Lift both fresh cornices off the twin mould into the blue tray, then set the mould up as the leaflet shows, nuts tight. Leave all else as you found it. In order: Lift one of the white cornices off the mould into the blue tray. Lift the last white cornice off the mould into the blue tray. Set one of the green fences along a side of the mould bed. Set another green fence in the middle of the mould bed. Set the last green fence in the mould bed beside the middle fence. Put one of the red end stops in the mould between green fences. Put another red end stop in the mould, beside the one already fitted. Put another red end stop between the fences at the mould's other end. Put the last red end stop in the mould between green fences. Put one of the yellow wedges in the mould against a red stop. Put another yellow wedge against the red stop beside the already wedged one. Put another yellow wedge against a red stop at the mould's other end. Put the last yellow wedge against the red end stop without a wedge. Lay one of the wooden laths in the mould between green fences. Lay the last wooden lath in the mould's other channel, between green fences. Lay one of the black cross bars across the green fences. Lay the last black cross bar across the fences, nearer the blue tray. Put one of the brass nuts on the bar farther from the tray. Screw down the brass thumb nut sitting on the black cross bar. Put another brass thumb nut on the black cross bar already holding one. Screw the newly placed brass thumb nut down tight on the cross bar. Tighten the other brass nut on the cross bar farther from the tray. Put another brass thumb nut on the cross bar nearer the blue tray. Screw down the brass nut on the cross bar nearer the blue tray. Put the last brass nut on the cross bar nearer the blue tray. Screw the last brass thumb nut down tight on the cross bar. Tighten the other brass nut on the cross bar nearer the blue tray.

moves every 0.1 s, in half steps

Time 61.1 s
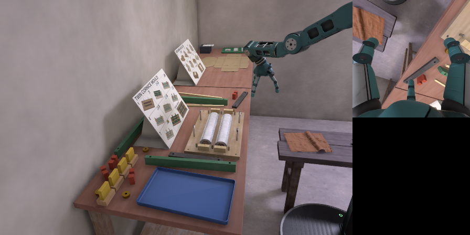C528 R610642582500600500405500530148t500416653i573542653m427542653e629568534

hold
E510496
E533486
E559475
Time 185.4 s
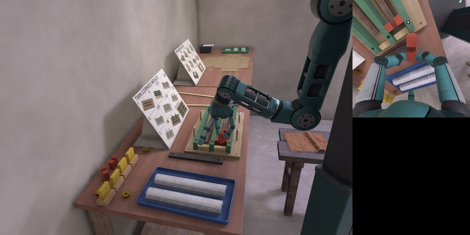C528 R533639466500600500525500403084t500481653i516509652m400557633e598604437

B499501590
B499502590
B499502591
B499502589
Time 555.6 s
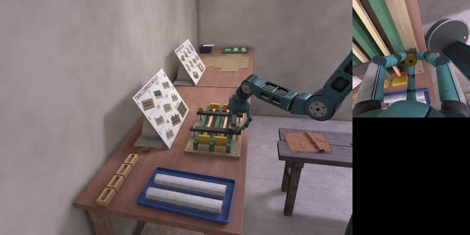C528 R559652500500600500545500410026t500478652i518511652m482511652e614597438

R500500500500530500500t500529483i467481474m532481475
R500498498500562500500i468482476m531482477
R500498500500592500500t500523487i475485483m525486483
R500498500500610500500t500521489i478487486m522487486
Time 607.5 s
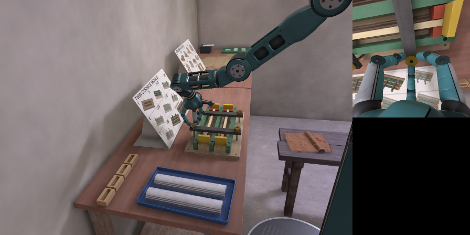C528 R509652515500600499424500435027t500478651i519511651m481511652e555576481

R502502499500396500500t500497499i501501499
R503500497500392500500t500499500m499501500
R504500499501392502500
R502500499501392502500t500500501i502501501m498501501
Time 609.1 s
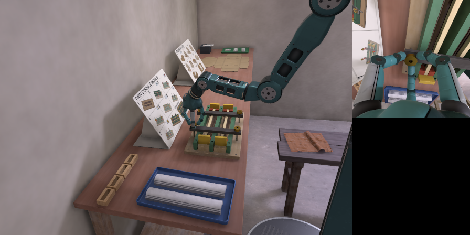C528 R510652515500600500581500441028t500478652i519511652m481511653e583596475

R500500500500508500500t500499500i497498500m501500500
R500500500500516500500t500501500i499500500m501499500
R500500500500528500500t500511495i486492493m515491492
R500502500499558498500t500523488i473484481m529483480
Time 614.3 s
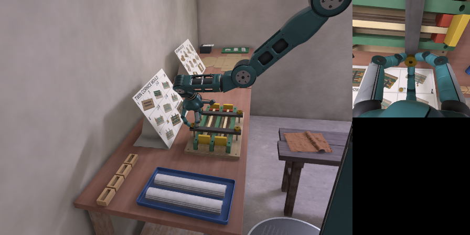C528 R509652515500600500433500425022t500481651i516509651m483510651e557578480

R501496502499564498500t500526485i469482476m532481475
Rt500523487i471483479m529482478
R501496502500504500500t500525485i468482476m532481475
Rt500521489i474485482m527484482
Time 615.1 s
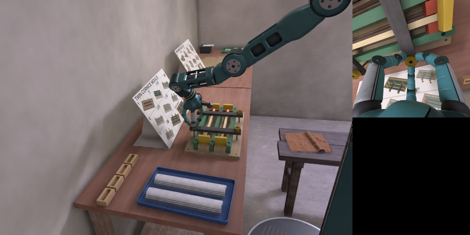C528 R509652515500600500411500455023t500480651i517510651m483510651e551570484

R501498502500488500500t500499500i501500500
R501500502500478500500t500499500i501500500m499501500
R500500500500446500500t500498500i501501500m499501500
R500502500500412500500t500497500i502501500m498501500
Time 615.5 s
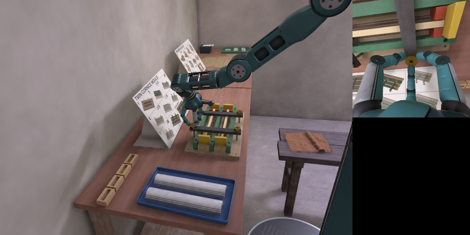C528 R509652515500600500421500438028t500478651i519511652m481511651e554575482

R502502499500394500500t500497499i502501499
R503500497500392500500t500499500
R502500499501392502500t500499500i502501500m499501500
R502500499501392502500t500499501i502501501m498501500
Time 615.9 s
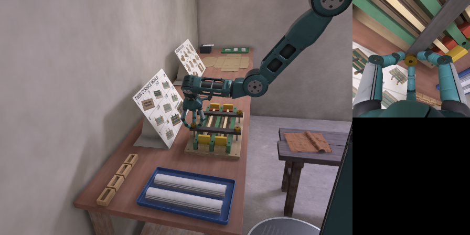C528 R509652515500600499485499401032t500475651i521512651m479512652e569589475

R501500502500392500500t500498501i503501501
R501500502500392500500t500498501m498501501
R501500502500390500500t500498501i502501501m498501501
R501500502501398502500
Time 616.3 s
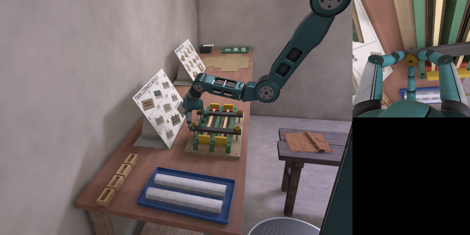C528 R509652515501600500566499425037t500473652i523513652m477513652e580595474

R500498503501434502500
Rt500499500
hold
R500502500500500500500
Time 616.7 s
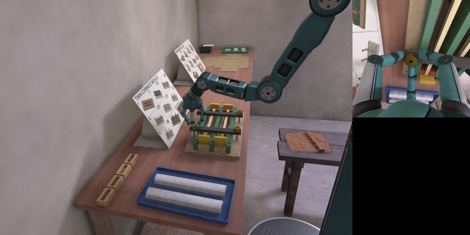C528 R509652515500600500580500439039t500472652i524514652m476514652e582596475

hold
R502500499
Rt500503500i498499500m502499500
Rt500508500i493496500m507496500
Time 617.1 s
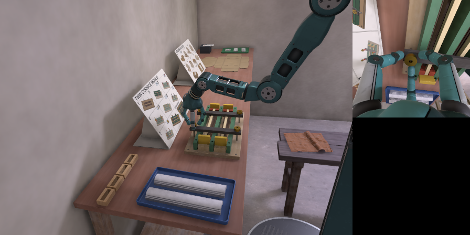C528 R510652515500600500580500440038t500472652i524514652m476514652e583596475

R500500500500502500500t500505500i497498500m503498500
R500500500500504500500t500508497i489494495m511494495
R500500500500508500500t500518491i477487486m523487486
R500500500500516500500t500521489i474485483m527485483
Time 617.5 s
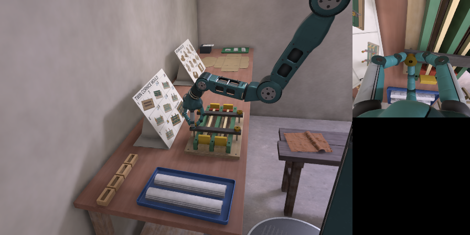C528 R510652515500600500577500436023t500479651i516509650m483510651e583596474

R500498500500530500500i477487486m525486485
R500498500500558500500
R500498500500586500500m523486486
R500498500500602500500i479487487
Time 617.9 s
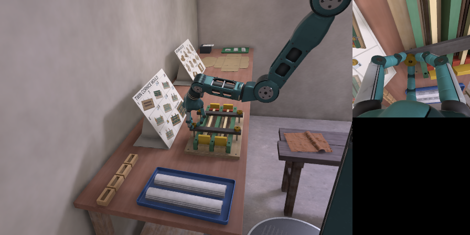C528 R510652515500600500549500413022t500479651i515509650m483510651e579595474

R500498500500606500500t500521489i477486485m525485484
R500498500500606500500t500524487i474485482m528483481
R501498502500604500500t500527485i471483479m531481477
R501498502499604498500t500528483i470482477m532481475
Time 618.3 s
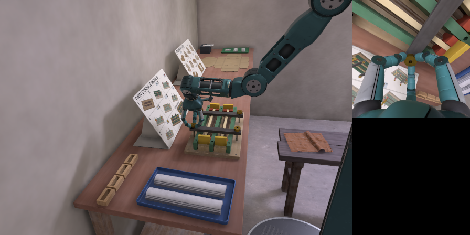C528 R509652514499600500476500403022t500479651i515509650m483510651e568588475

R501498502499606498500i470482477m532480475
R501498502499606498500i470482477m532480475
R503498503500598500500
R504496502500564500500t500525486i472483480m529482479
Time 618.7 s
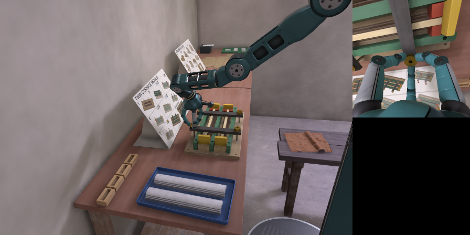C528 R509652515500600500414500449022t500480651i515509650m483510651e553574482

Rt500526485i471482479m530481477
Rt500527484i470482477m532480475
Ri470481477m532480475
Rt500521489i476485484m525484483
R504498502500498500500t500507497i491495496m509494496
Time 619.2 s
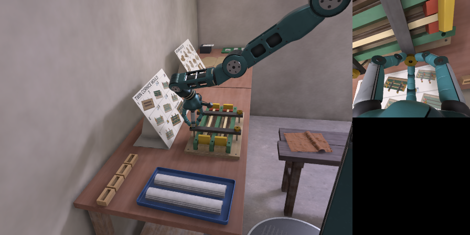C528 R509652515500600500411500454022t500480651i515509650m483510651e551571484

R504498502500494500500t500499500i501500500m499500500
R503500500500488500500t500499500
R503500500498478501500t500498500i501501500m499501500
R501502502498446501500t500498500i501501499m499500499
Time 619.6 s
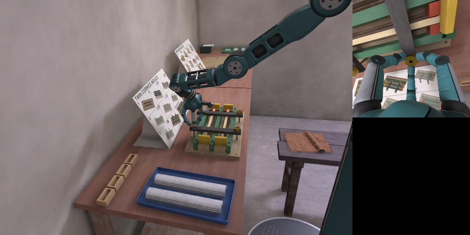C528 R509652515500600500415500447027t500478651i518510651m481511652e553573483

R500502500498412501500t500497500i502501499m499501499
R502502499500394500500t500498500
R502500499501392502500t500499500
R502500499501394502500t500499500i503502501m497501501
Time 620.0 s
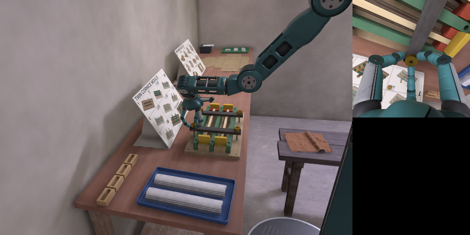C528 R509652515500600499467499406031t500475651i520511650m479512651e565586476

R502500499500394500500i502501501
R501500502500394500500t500498501i503502502
R501500502501394502500t500498501m498501501
R501500502501394502500t500498501i502501501
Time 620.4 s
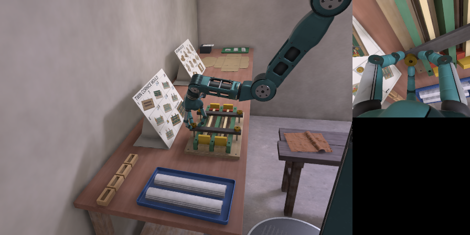C528 R509652515501600499532499405035t500474652i522513652m478513652e578594474

R501500502501400502500
R500500503501436502500t500499500
R498500501500474500500
hold
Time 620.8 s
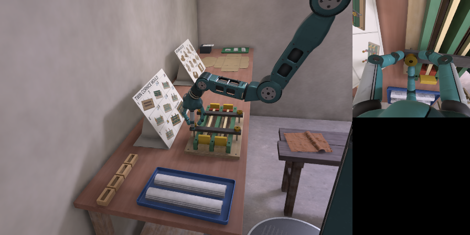C528 R509652515500600500578500438038t500472652i524514652m477514652e582596475

hold
R502500499
hold
Rt500505500i495497500m505497500
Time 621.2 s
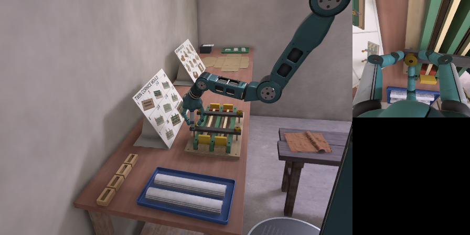C528 R509652515500600500578500438038t500472652i524514652m477514652e582596475

Rt500511500i491495500m509495500
R500500500500504500500t500504499i495497498m505497498
R500500500500506500500t500513494i484491491m517490491
R502500499500512500500t500522488i474485482m527484481
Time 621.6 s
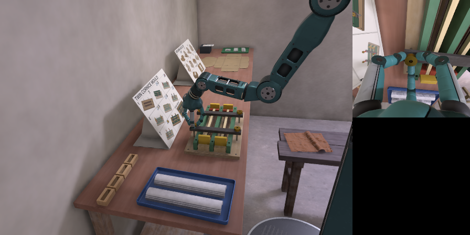C528 R509652515500600500577500436025t500478652i518510651m482510652e582596475

R500500500500520500500t500528483i467481475m533481474
R502498499500542500500t500527484
R500498497500574500500t500526485i469482477
R500498497500596500500
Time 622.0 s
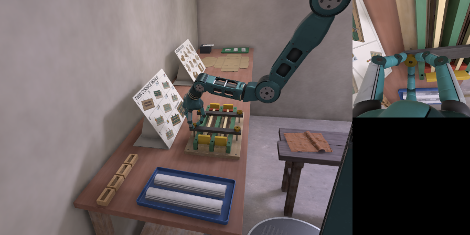C528 R510653515500600499555499416022t500480651i516509650m483510651e580595474

R500498497500604500500
R499498498502606499500
R499498498500606497500
R500498500500606497500
